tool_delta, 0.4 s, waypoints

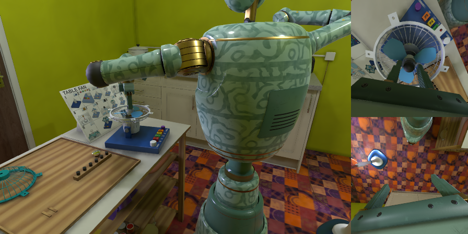R 529 172 1195, -1 100 0, -99 -1 13, 110. L -230 374 1054, 1 100 0, 29 0 -96, 41. Base. Camera 573, 0 38 92, 100 0 0

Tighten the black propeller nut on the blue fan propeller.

R500500500 L500499501500500499460 B500500500
